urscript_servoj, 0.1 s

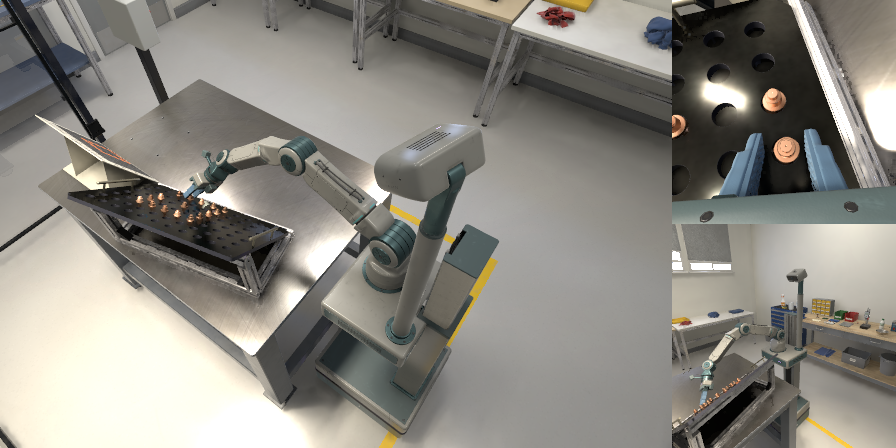R joints 4 64 12 62 56 29 146, 842 143 96, 54 55 -64, -1 -76 -65, 35. Torso joints 590. Base. Camera -199 626 1284, 35 -47 -81, -81 -59 -1
servoj([0.0728, 1.1201, 0.2115, 1.0908, 0.9849, 0.5058, 2.5409])
rq_move(175)
set_torso([0.590])
set_base([0.000, 0.000, 0.0000])

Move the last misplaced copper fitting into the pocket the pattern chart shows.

servoj([0.0735, 1.1191, 0.2052, 1.0836, 0.9805, 0.5156, 2.5487])
set_base([0.000, 0.000, -0.0001])
